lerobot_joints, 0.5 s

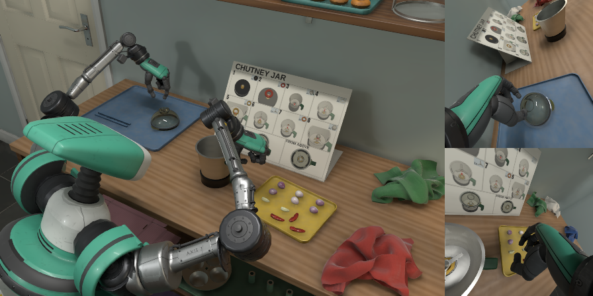R joints 144 41 -83 101 77 -106 81, 598 -149 127, 1 1 -100, 90 -44 0, 8, tips 18 30 106, 18 64 108, 7 43 74, -10 42 64, -21 39 59. L joints 139 59 -81 64 115 -94 -40, 629 368 130, -2 0 -100, -59 80 1, 16, tips 15 -25 124, 15 -68 125, 6 -44 74, -10 -40 66, -21 -39 60. Torso joints 36. Base. Camera -91 -828 878, 53 62 -58, 76 -65 0
{"right_j1.pos": 143.7, "right_j2.pos": 40.6, "right_j3.pos": -83.3, "right_j4.pos": 101.5, "right_j5.pos": 77.2, "right_j6.pos": -105.8, "right_j7.pos": 80.9, "right_grip.pos": 9, "right_thumb_x.pos": 17.6, "right_thumb_y.pos": 30.1, "right_thumb_z.pos": 106.1, "right_index_x.pos": 17.7, "right_index_y.pos": 64.0, "right_index_z.pos": 107.7, "right_middle_x.pos": 6.6, "right_middle_y.pos": 43.1, "right_middle_z.pos": 73.7, "right_ring_x.pos": -9.8, "right_ring_y.pos": 41.5, "right_ring_z.pos": 64.3, "right_little_x.pos": -21.5, "right_little_y.pos": 38.9, "right_little_z.pos": 58.7, "left_j1.pos": 139.1, "left_j2.pos": 59.0, "left_j3.pos": -81.2, "left_j4.pos": 63.9, "left_j5.pos": 114.8, "left_j6.pos": -94.0, "left_j7.pos": -39.9, "left_grip.pos": 17, "left_thumb_x.pos": 14.5, "left_thumb_y.pos": -25.1, "left_thumb_z.pos": 123.9, "left_index_x.pos": 15.0, "left_index_y.pos": -68.1, "left_index_z.pos": 125.1, "left_middle_x.pos": 6.1, "left_middle_y.pos": -43.9, "left_middle_z.pos": 74.1, "left_ring_x.pos": -9.8, "left_ring_y.pos": -40.2, "left_ring_z.pos": 66.1, "left_little_x.pos": -21.3, "left_little_y.pos": -39.2, "left_little_z.pos": 59.8, "t1.pos": 36.4, "forward.pos": 0.0, "left.pos": 0.0, "turn_left.pos": 0.0}

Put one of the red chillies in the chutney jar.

{"right_j1.pos": 147.7, "right_j2.pos": 47.2, "right_j3.pos": -97.3, "right_j4.pos": 95.7, "right_j5.pos": 74.9, "right_j6.pos": -113.1, "right_j7.pos": 98.8, "right_grip.pos": 11, "right_thumb_x.pos": 17.6, "right_thumb_y.pos": 29.2, "right_thumb_z.pos": 106.6, "right_index_x.pos": 17.7, "right_index_y.pos": 64.8, "right_index_z.pos": 108.3, "right_middle_x.pos": 6.6, "right_middle_y.pos": 43.3, "right_middle_z.pos": 73.4, "right_ring_x.pos": -9.7, "right_ring_y.pos": 39.8, "right_ring_z.pos": 65.9, "right_little_x.pos": -21.4, "right_little_y.pos": 38.9, "right_little_z.pos": 59.2, "left_j1.pos": 139.1, "left_j2.pos": 58.9, "left_j3.pos": -81.2, "left_j4.pos": 63.7, "left_j5.pos": 114.8, "left_j6.pos": -94.1, "left_j7.pos": -39.9, "left_grip.pos": 16, "left_thumb_x.pos": 14.6, "left_thumb_y.pos": -25.2, "left_thumb_z.pos": 123.9, "left_index_x.pos": 14.7, "left_index_y.pos": -68.3, "left_index_z.pos": 125.1, "left_middle_x.pos": 6.0, "left_middle_y.pos": -43.9, "left_middle_z.pos": 74.2, "left_ring_x.pos": -9.8, "left_ring_y.pos": -40.2, "left_ring_z.pos": 66.2, "left_little_x.pos": -21.1, "left_little_y.pos": -39.3, "left_little_z.pos": 59.9, "t1.pos": 36.5, "forward.pos": 0.1, "left.pos": 0.0, "turn_left.pos": 0.0}
